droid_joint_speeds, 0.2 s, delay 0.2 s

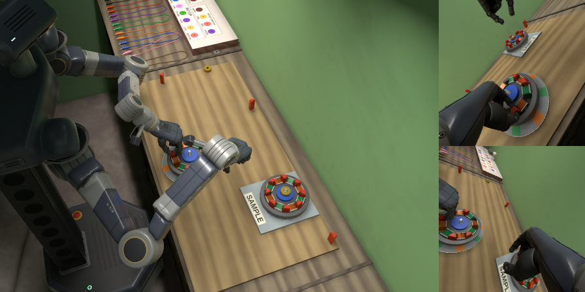R joints 64 75 -61 91 89 -84 -22, 504 -280 998, 0 1 -100, 71 71 0, 12, tips 15 28 124, 15 67 125, 7 43 74, -10 40 66, -21 39 60. L joints 5 57 -82 111 22 -96 69, 373 -81 872, 3 0 -100, -93 37 -2, 2, tips 15 -36 124, 16 -59 126, 7 -45 63, -10 -42 56, -22 -41 51. Torso joints 523. Base. Camera 221 -947 2011, 22 58 -79, 94 -34 0

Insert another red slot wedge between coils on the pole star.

[0.00, 0.00, 0.00, 0.00, 0.00, 0.00, 0.00, 0.88, 0.000, 0.000, 0.000, 0.000, 0.000, 0.000, 0.000, 0.000, 0.000, 0.000, 0.000, 0.000, 0.000, 0.000, 0.000, 0.00, 0.00, 0.00, 0.00, 0.00, 0.00, 0.00, 0.95, -0.001, 0.028, 0.006, 0.000, -0.026, 0.005, 0.000, 0.000, 0.000, 0.001, 0.005, 0.001, 0.000, 0.000, 0.000, 0.000, 0.000, 0.000, 0.00]
